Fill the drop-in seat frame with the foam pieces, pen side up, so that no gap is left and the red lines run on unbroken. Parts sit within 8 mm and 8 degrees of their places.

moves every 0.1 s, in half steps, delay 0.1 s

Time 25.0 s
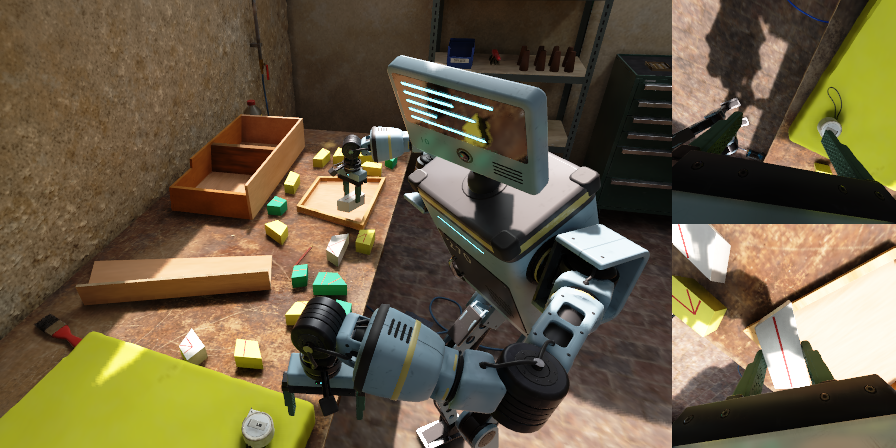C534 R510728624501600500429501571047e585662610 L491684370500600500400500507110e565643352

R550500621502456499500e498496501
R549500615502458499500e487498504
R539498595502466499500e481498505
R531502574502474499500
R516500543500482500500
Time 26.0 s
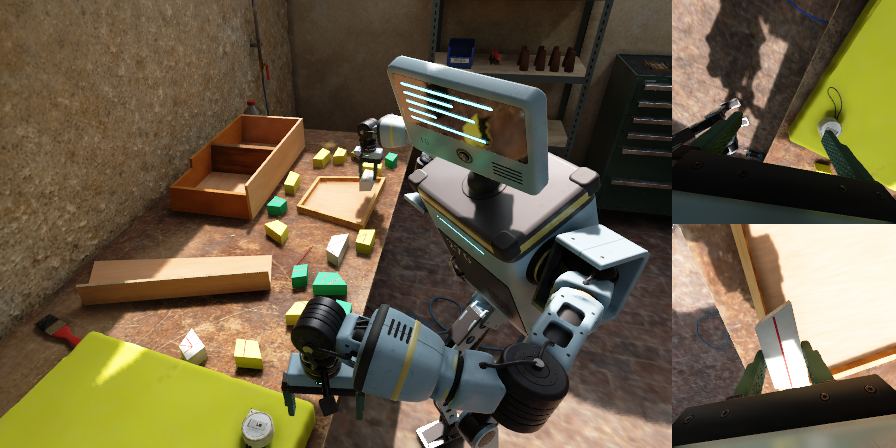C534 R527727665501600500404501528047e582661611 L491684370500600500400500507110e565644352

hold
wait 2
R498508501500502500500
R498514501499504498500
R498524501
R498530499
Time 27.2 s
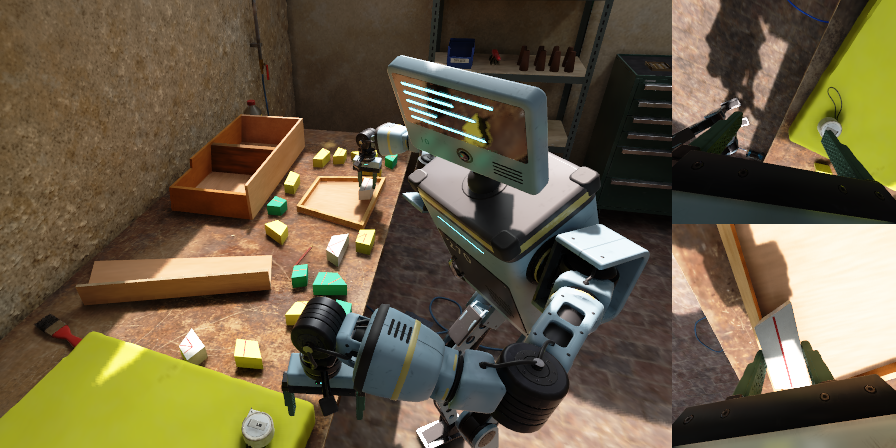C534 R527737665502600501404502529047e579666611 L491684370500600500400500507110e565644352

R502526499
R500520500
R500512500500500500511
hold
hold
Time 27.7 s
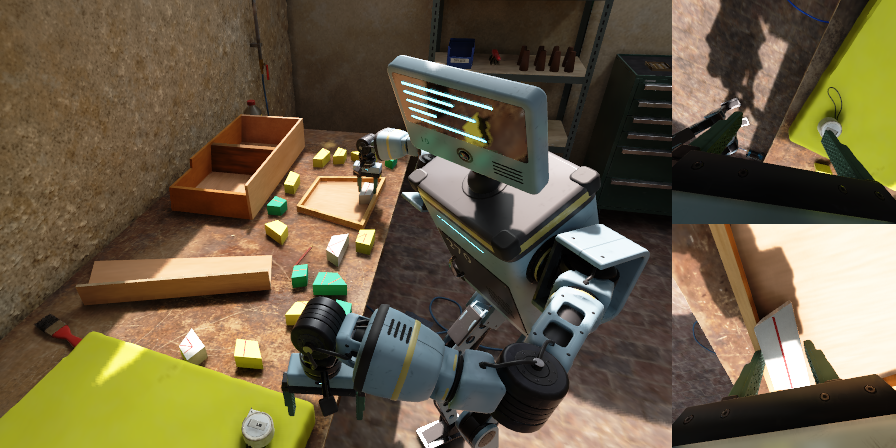C534 R527743665502600501404502529054e578669611 L491684370500600500400500507110e565643352

hold
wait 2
R500482500
R500466500
R499452496
R495450489500504500523
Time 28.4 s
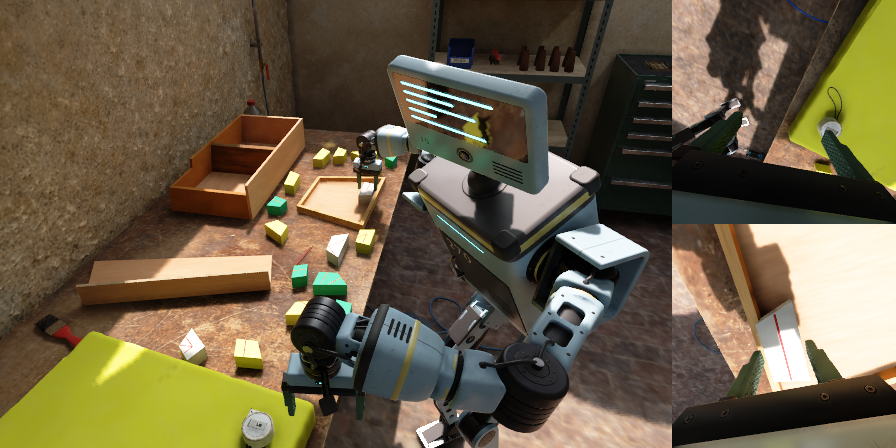C534 R527739664502600501404501529058e579667611 L491684370500600500400500507110e565643352

R481468468500510500500e516488498
R465490443500518500500e515502496
R452500416498526501500e513502496
R446500397498532501500e510502497
R444500387500534500500e502502499
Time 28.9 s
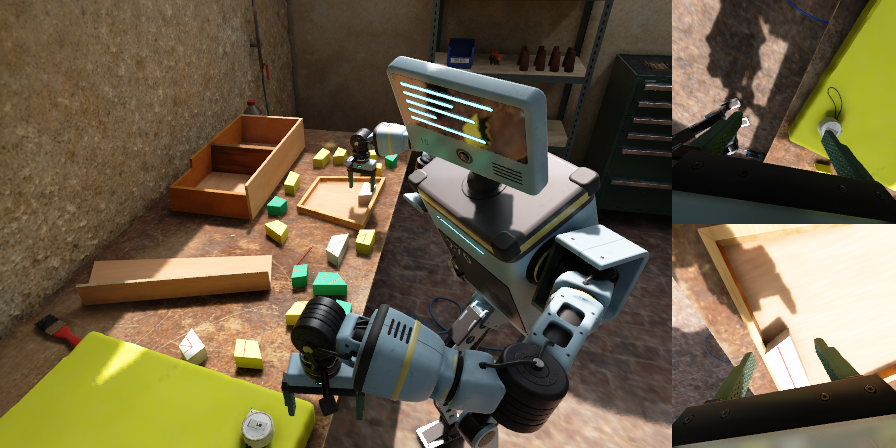C534 R519733650501600500410501544081e583664611 L491684370500600500400500507110e565644352

R445500385500534500500e492500502
R448500382498534501500e484506502
R452500380498534501500e478506504
R454500378500536500500e468510505
R458500379500536500500e460512505
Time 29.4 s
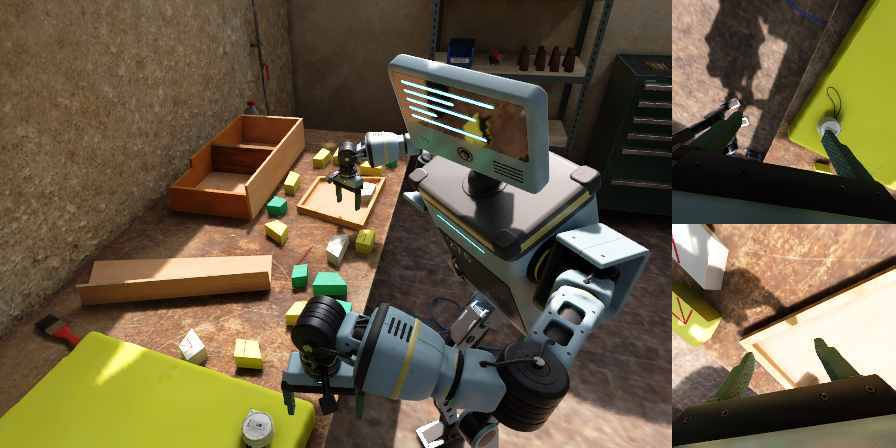C534 R506733622501600501426500567081e581664611 L491683370499600500400499507110e565643352

R460498378498534501500e456506506
R464500377498534501500e445508505
R468500376498536501500e437506503
R470500376500536500500e424498502
R473500375500534500500e415498499
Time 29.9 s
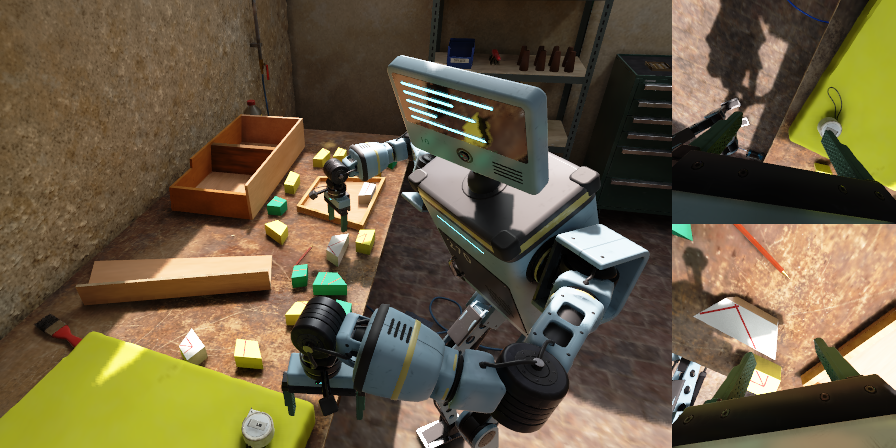C534 R496733589501600501451500587081e568667612 L491684370500600500400500507110e565643352

R477500373498534501500e407490495
R480498375498536501500e390470487
R484498376500536500500e378454478
R487500373500536500500e369454464
R491502372498534501500
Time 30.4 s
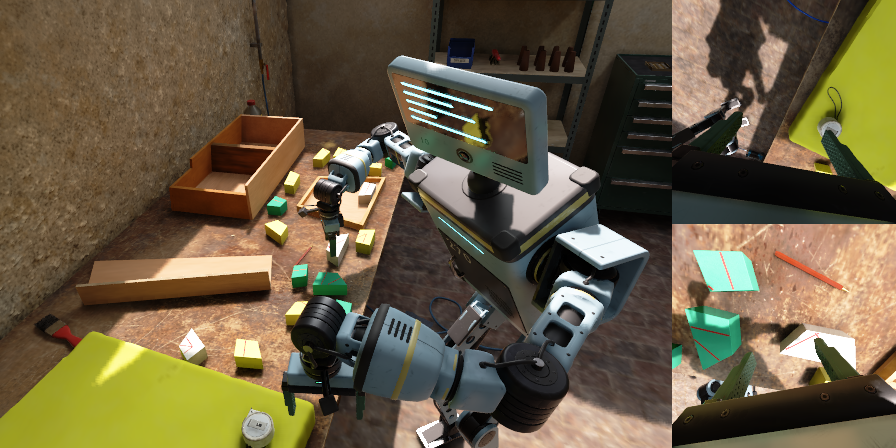C534 R489733552500600502484498599081e540660610 L491684370500600500400500507110e565644352

R494500383498532501500
R498500403498526501500
R498506434498518501500
R499512467499510498500
R499510488
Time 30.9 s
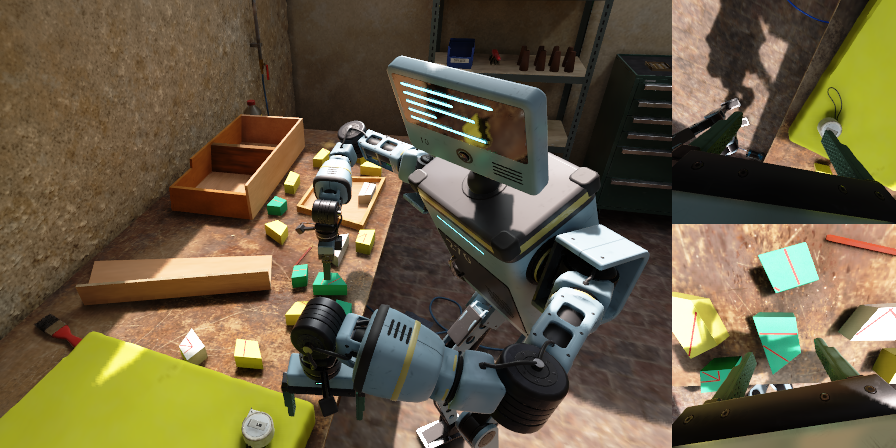C534 R488735526500600501507499600081e512653596 L491684370500600500400500507110e565644352

hold
hold
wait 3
R501500502
hold
hold
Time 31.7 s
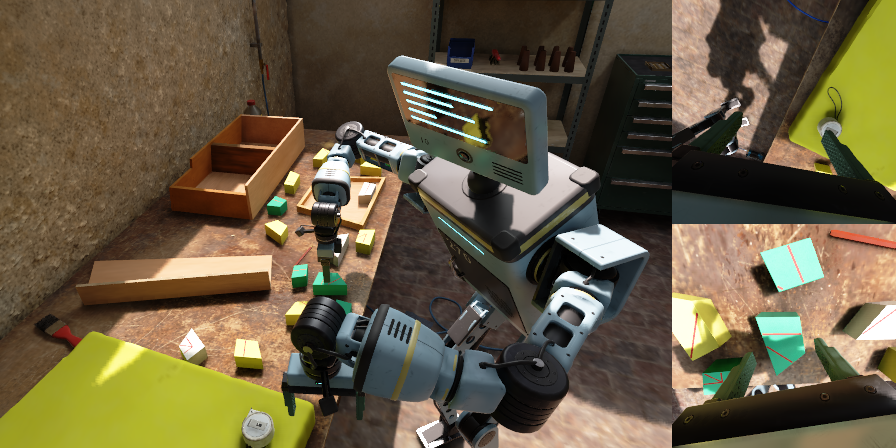C534 R488736526501600501507499600081e510653594 L491684370500600500400500507110e565644352

hold
R500514500
R500528500
R500536500
R500538500499500502500
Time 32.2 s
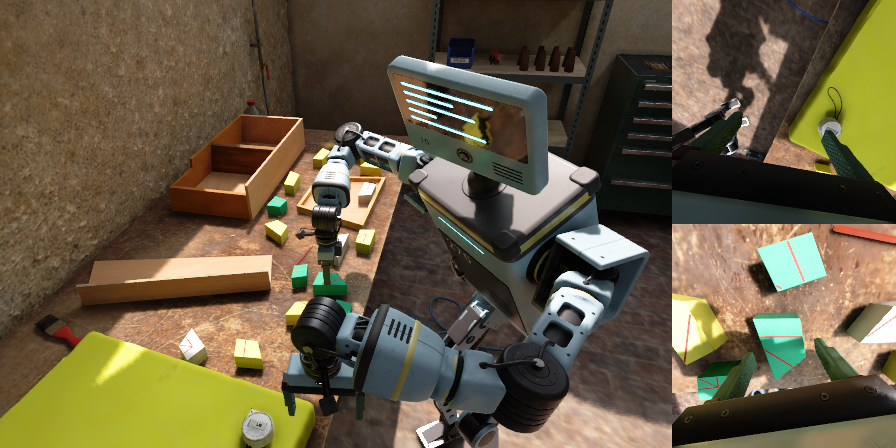C534 R488739526501600501507499600081e509654594 L491684370500600500400500507110e565644352

R500532500
R501524502
R500514500
hold
hold
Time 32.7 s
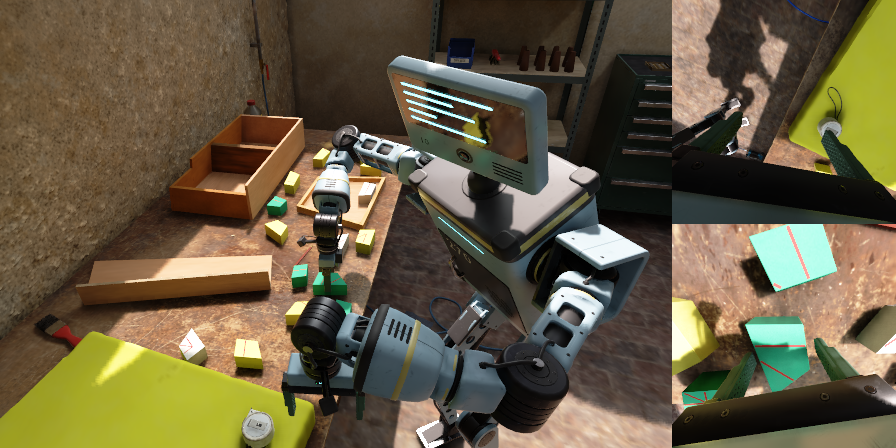C534 R488746526500600500507500600081e507655592 L491684370500600500400500507110e565644352

R500500500500500500473
hold
hold
hold
hold
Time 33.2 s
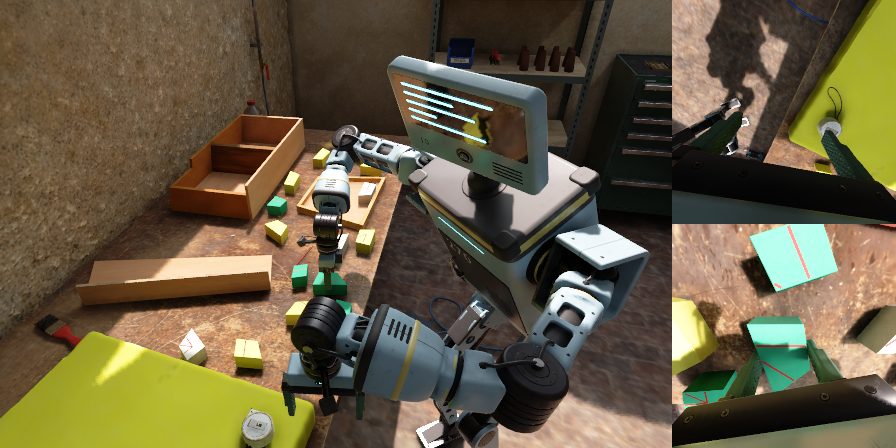C534 R488746526500600500507500600059e507655592 L491684370500600500400500507110e565644352

hold
hold
hold
R498484509500498500500
R496462522500492500500
R490434553500480500500
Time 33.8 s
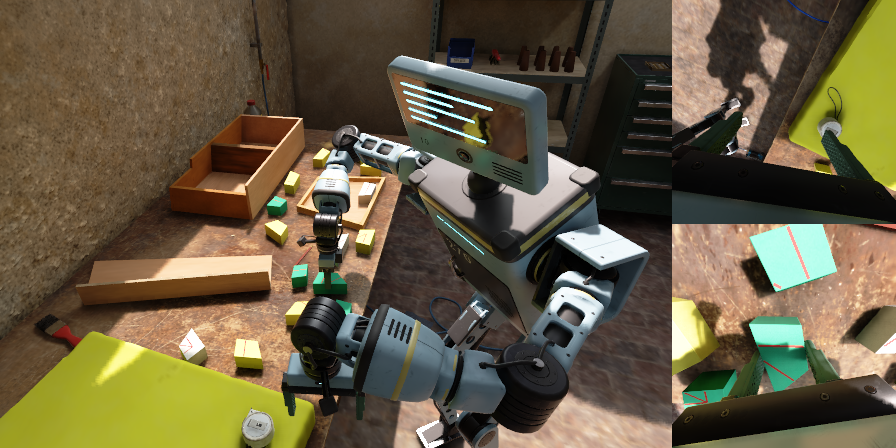C534 R488746526500600500507500600055e508655593 L491684370500600500400500507110e565644352

R486416585502470499500
R487430611502462499500
R489456625500456500500
R493480631499452498500
R497494632502452499500e599522528
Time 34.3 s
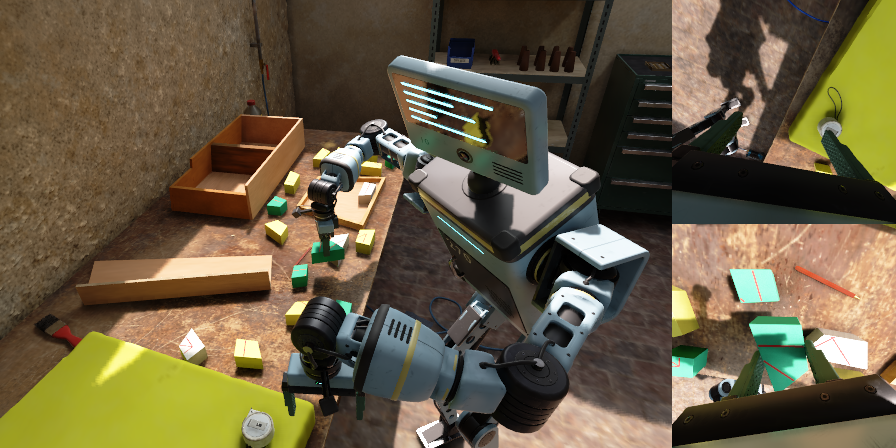C534 R485728550500600500479500598055e533657608 L491684370500600500400500507110e565644352

R503500632502452499500
R511500630502454499500
R518500630502454499500e579508509
R523500628500452500500
R529500625500452500500
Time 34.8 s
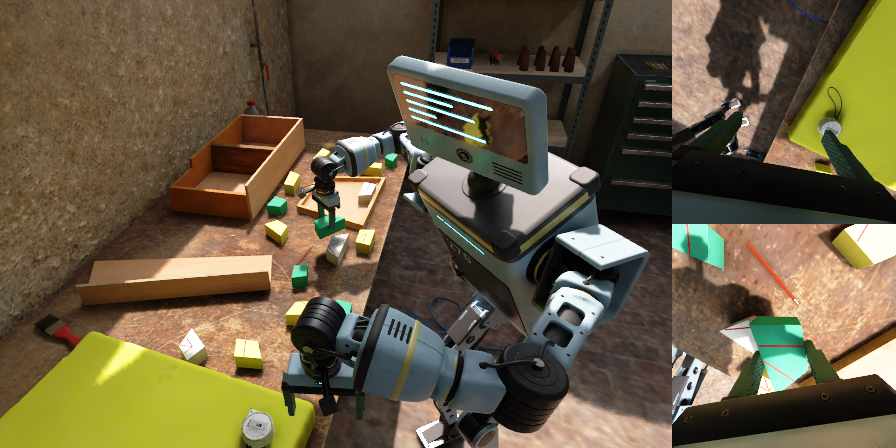C534 R487727585501600501440500580055e557660613 L491684370500600500400500507110e565644352

R535500625502452501500e558498500
R541500624502452501500e555502497
R545500618500454500500e545500496
R547498607500458500500e534498497
R542500592502462499500e526498497
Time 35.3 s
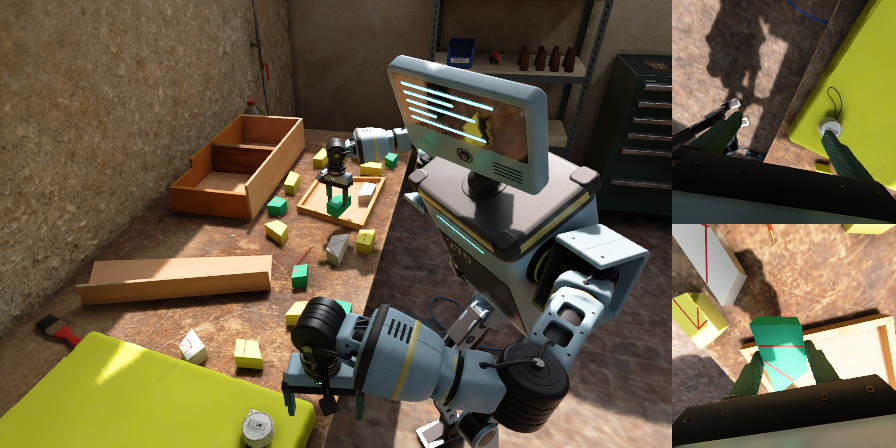C534 R495727615501600500414500551055e573660613 L491684370500600500400500507110e565644352

R529500560502474499500
R515500531500486500500
R505498511
hold
R500500500
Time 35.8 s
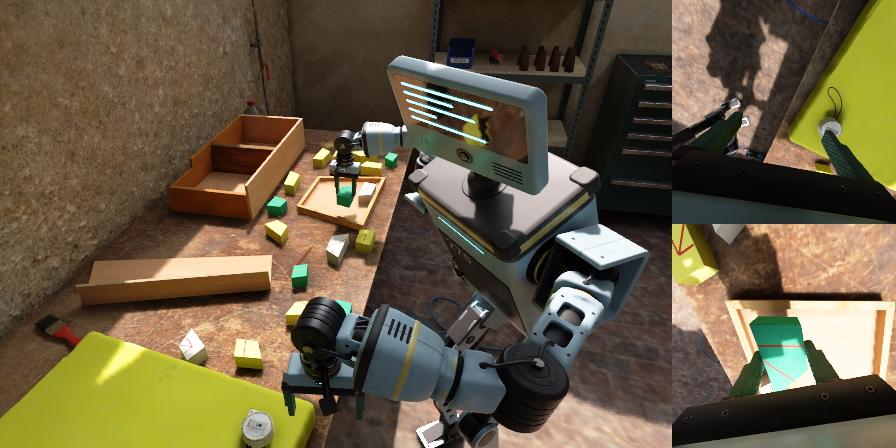C534 R504726633501600500404501528055e577660612 L491684370500600500400500507110e565644352

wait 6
R499500498
hold
hold
hold
R498510501502498499500
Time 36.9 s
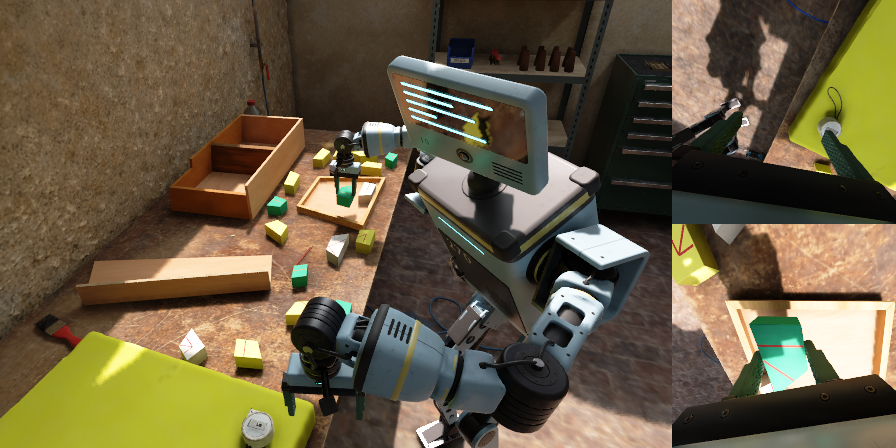C534 R504726632501600500404501529055e577660612 L491684370500600500400500507110e565644352

R496522501504496499500
R496528501
R500532500
R500534500e496514501
R500534500e497516497
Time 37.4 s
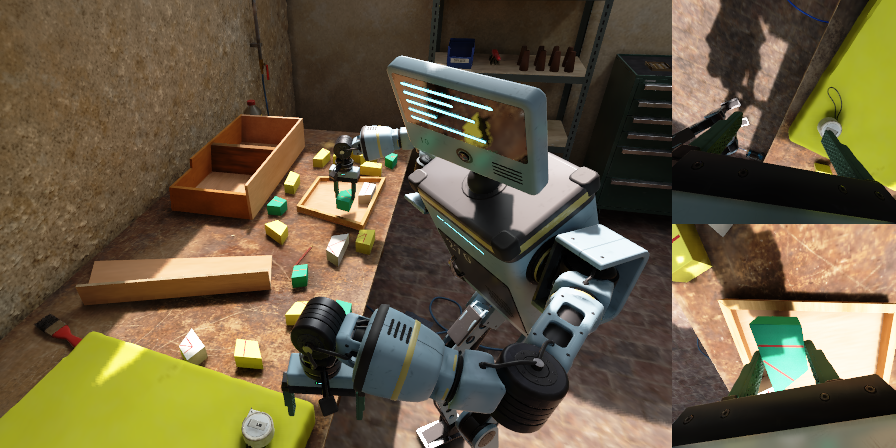C534 R503732633502600502404501527055e575660612 L491684370500600500400500507110e565644352

R500530500
R500528500
R497528497500502500500
R496528495500504500500
R499520496501504502500
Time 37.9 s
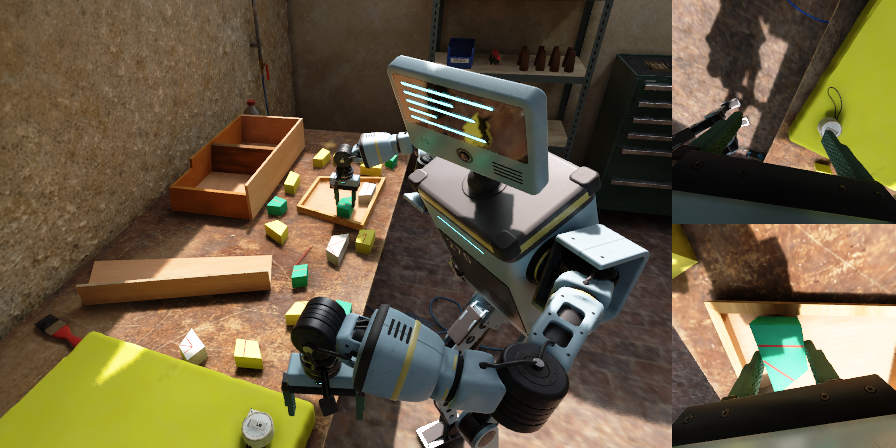C534 R503740632502600502404501527055e574663612 L491684370500600500400500507110e565644352

R499510498500502500511
R500504500
R500502500
hold
hold
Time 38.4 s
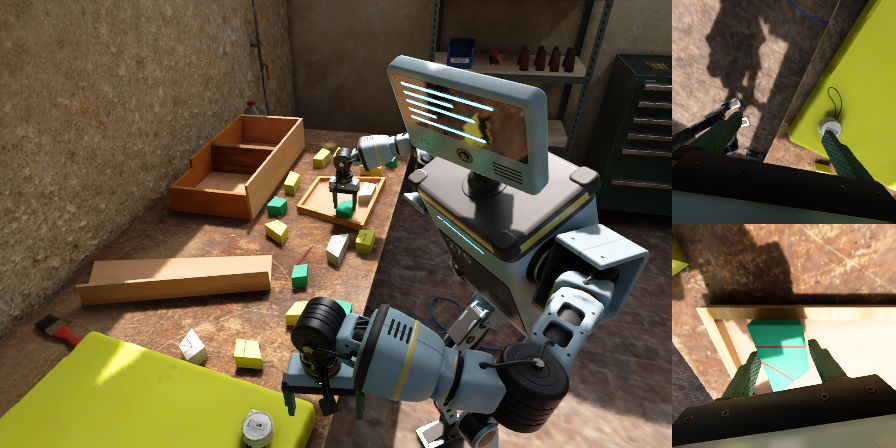C534 R503744632502600502404501529066e573664612 L491684370500600500400500507110e565644352

hold
R500484500
R500468500e510496499
R498456499e508496500
R491452496500496500510
R472466487500486500500
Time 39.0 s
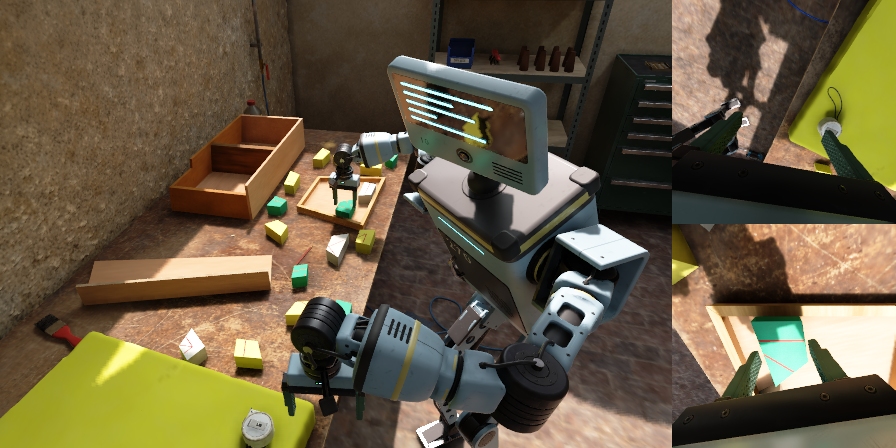C534 R503738632501600502404501529066e574663612 L491684370500600500400500507110e565644352

R449488475500476500500
R421500462500464500500e435498504
R404500452500456500500e413502501 Le500504500
R394498447498450501500e403496496
R392498447498450501500e393490488
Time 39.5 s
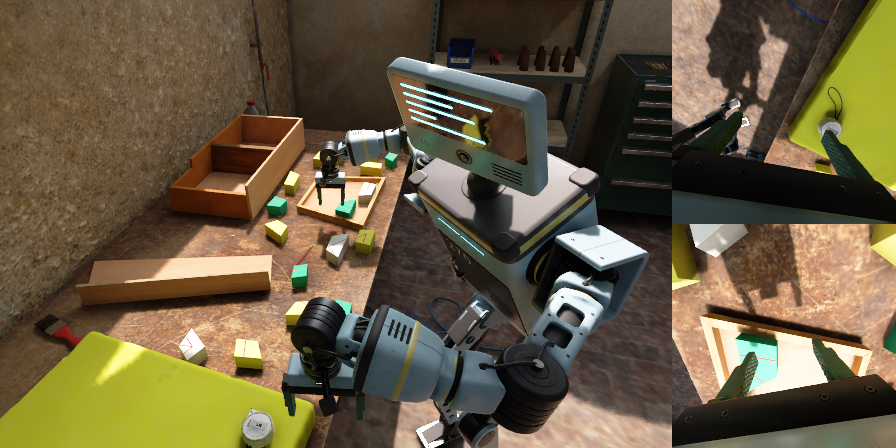C534 R490734626501600502400501508076e561661613 L491684370500600500400500507110e565644352

R392502447500450500500e391490481
R389498446501450502500
R392500447500450500500
R394498448500452500500
R406500453501456502500
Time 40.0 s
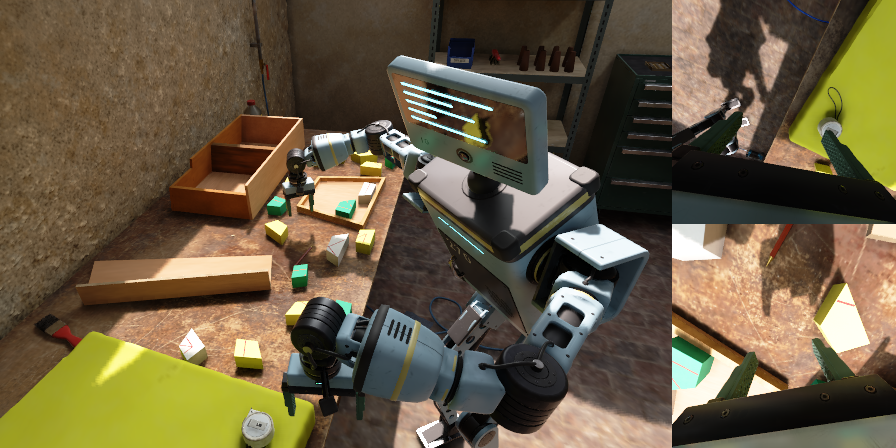C534 R457734610501600501409501458076e531657607 L491684370500600500400500507110e565644352

R423500461501464502500
R452506476500476500500
R474512489500488500500
R491510496
R498504499
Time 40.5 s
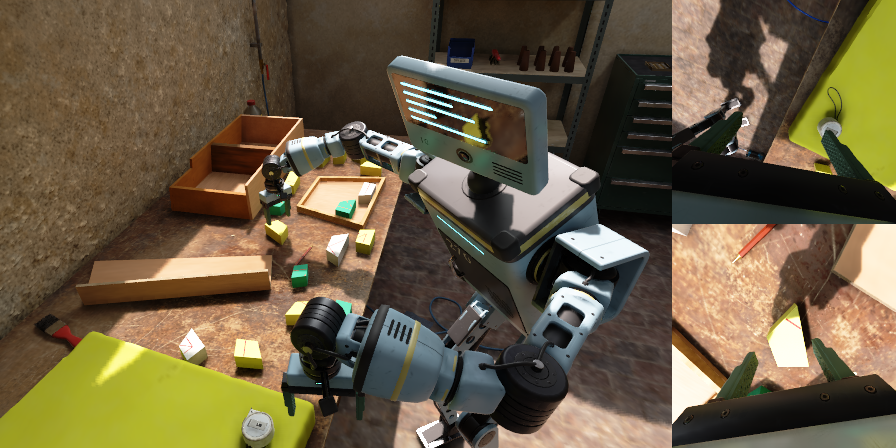C534 R440735601501600501425501434076e512654596 L491684370500600500400500507110e565644352

hold
hold
R497512505500496500500
R494524508
R493530506500496500500
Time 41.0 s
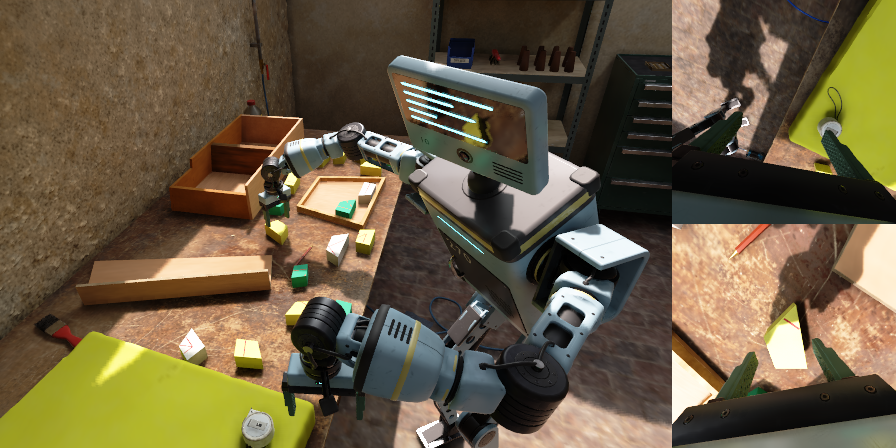C534 R439737602501600501426501433076e511655595 L491684370500600500400500507110e565644352

R497530503
R499526502
R500520500
R499510498
R500504500
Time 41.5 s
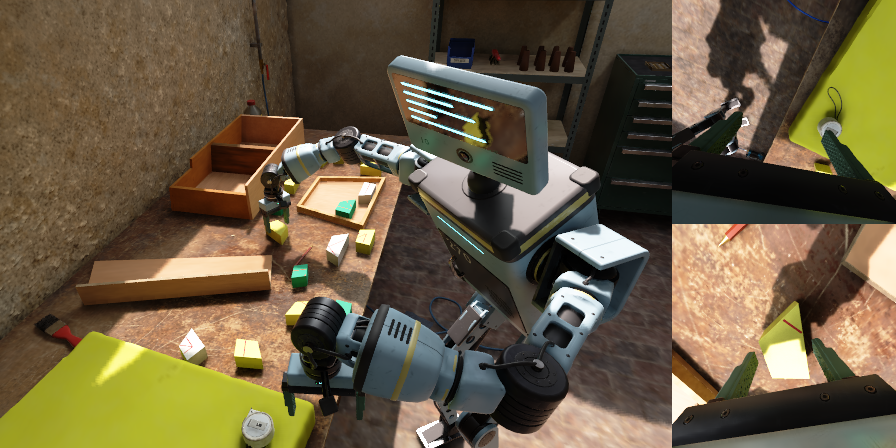C534 R439744602501600501427501432076e508657592 L491684370500600500400500507110e565644352

hold
R500500500500500500474
hold
hold
hold
hold
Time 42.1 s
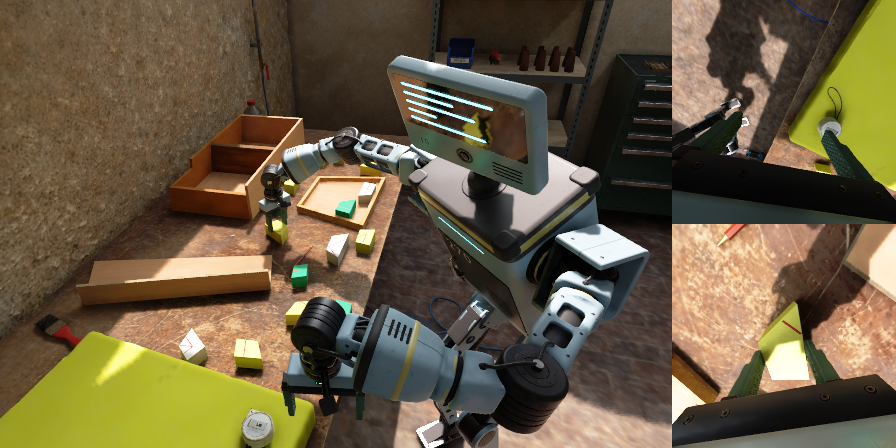C534 R439744602501600501427501432054e508657592 L491684370500600500400500507110e565644352

hold
hold
hold
R505488505500502500500
R516470512500506500500
R537442527500516500500
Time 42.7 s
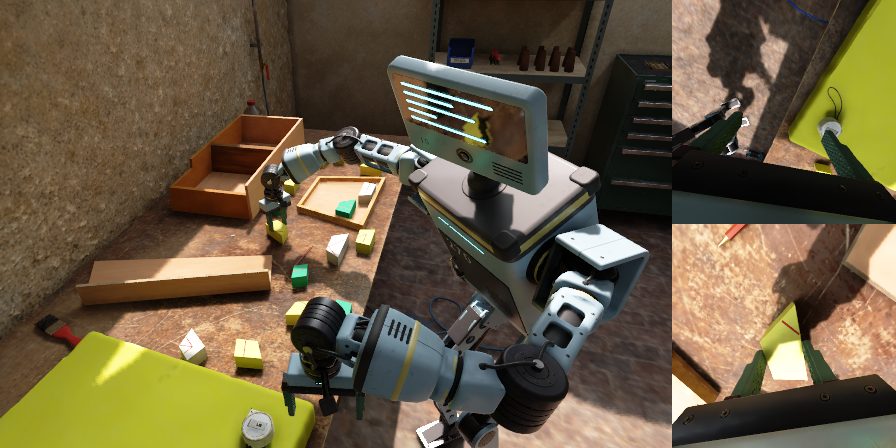C534 R439743603501600501427501432050e509657593 L491684370500600500400500507110e565644352

R560422544500526500500
R581428559500536500500
R593450567500542500500
R596474571500544500500
R596492571499544498500e593520530
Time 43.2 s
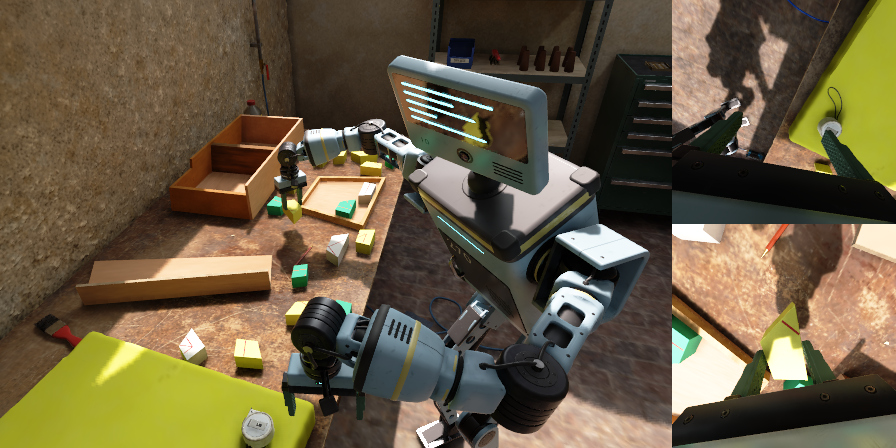C534 R456727615500600501411501454050e531656607 L491684370500600500400500507110e565644352

R596500571499544498500e589520523
R598502570500544500500e586518518
R599500572502542499500e584510512 Le502496499
R599500572500542500500e577508508
R599500572499542498500e571508503
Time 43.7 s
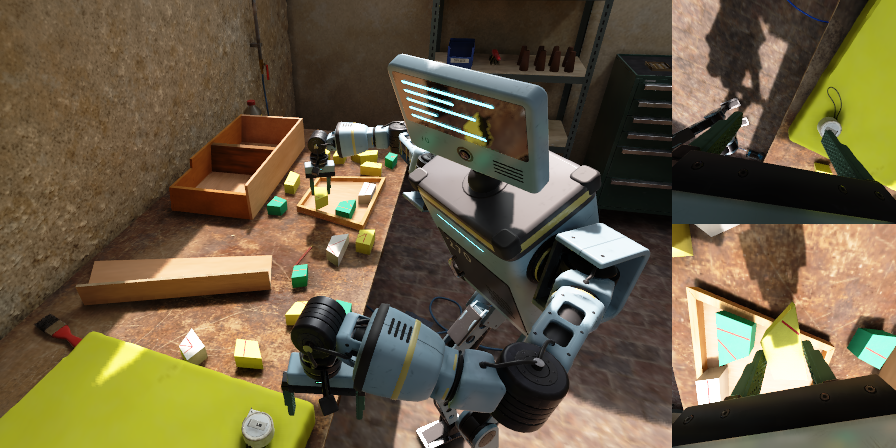C534 R482725634500600501400500493050e556660613 L491683370499600500400499507110e565643352

R594498569500542500500e566502500
R586502561502538499500e556500499
R570500551500532500500e541500497
R545500535499522498500e524502497
R521500517500510500500
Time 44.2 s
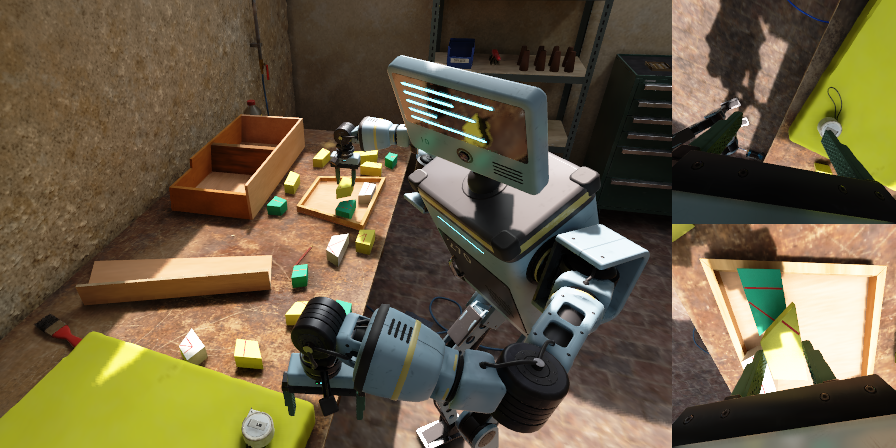C534 R506725651501600501404501529050e572661613 L491684370500600500400500507110e565644352

R508500506
R502500501
hold
hold
hold
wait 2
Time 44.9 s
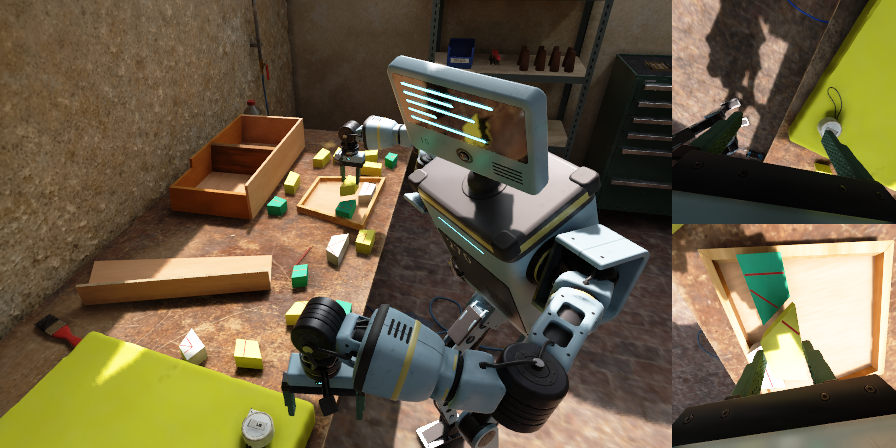C534 R509725653501600501406501533050e574661613 L491684370500600500400500507110e565644352

R497498497502500499500
R495500495
R495508497
R498518499
R500524500
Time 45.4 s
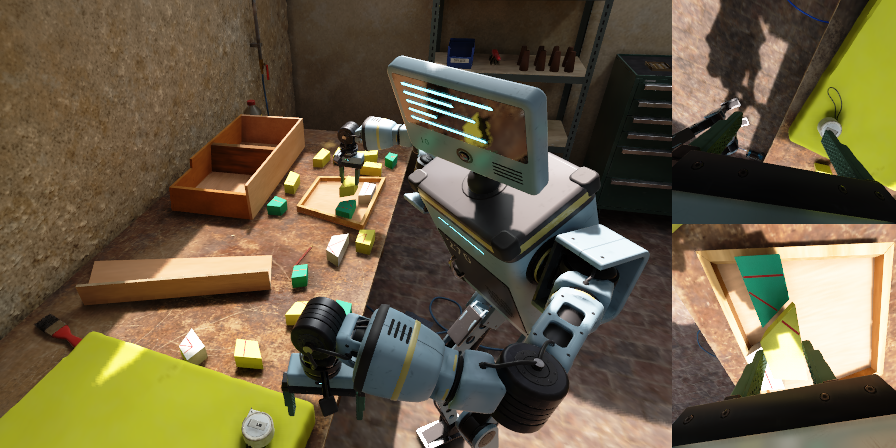C534 R508726653501600502406501533050e573661613 L491684370500600500400500507110e565644352

R502530499
R502534499
R503534497500498500500
R503532497
R502528499e496516499
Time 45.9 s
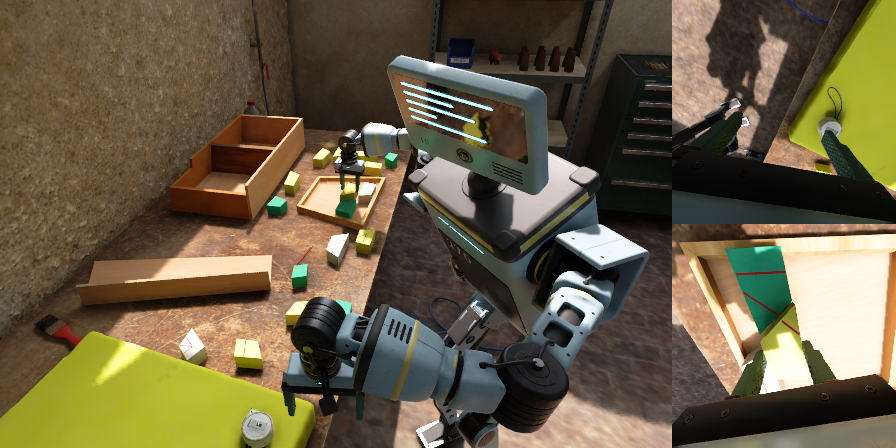C534 R509735652501600502405501532050e573663613 L491684370500600500400500507110e565644352

R500522500500498500500
R501518498500496500500
R501512498
R500510500500500500511
R500506500
